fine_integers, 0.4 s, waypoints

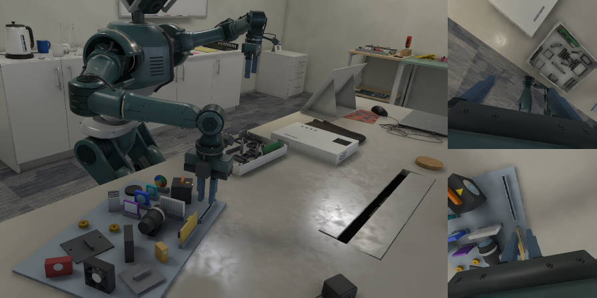R 472 -472 100, -1 1 -100, 100 -5 -1, 18. L 404 242 285, 0 0 -100, 0 -100 0, 110. Base. Camera 711 -1228 578, -24 89 -40, 95 29 7
47240,-47160,10041,-22661,-21602,-40,1779,40366,24175,28460,31408,21,-21,11000,0,0,0

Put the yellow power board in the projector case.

47199,-47175,10050,-22664,-21598,-51,1779,40351,24164,28487,31410,15,-16,11000,-1890,-4822,-47
